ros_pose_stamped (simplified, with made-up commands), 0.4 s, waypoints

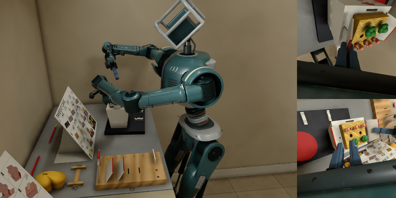R 309 -433 289, -13 61 -78, 24 78 57, 14. L 359 -230 208, -45 -45 -77, -23 -78 59, 3. Base. Camera 590 1243 836, -26 -89 -38, -96 29 -2
right_pose: {position: {x: 0.3090, y: -0.4326, z: 0.2890}, orientation: {x: -0.092, y: -0.939, z: -0.315, w: 0.102}}
right_gripper: {position: 0.0139}
left_pose: {position: {x: 0.3587, y: -0.2299, z: 0.2078}, orientation: {x: 0.923, y: -0.185, z: -0.189, w: 0.279}}
left_gripper: {position: 0.0031}
base: {forward: 0.0000, left: 0.0000, turn_left: 0.000}

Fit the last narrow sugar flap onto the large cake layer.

right_pose: {position: {x: 0.3089, y: -0.4322, z: 0.2893}, orientation: {x: -0.087, y: -0.938, z: -0.321, w: 0.103}}
left_pose: {position: {x: 0.3583, y: -0.2302, z: 0.2007}, orientation: {x: 0.923, y: -0.185, z: -0.189, w: 0.279}}
left_gripper: {position: 0.0064}
base: {forward: -0.0001, left: 0.0000, turn_left: 0.000}
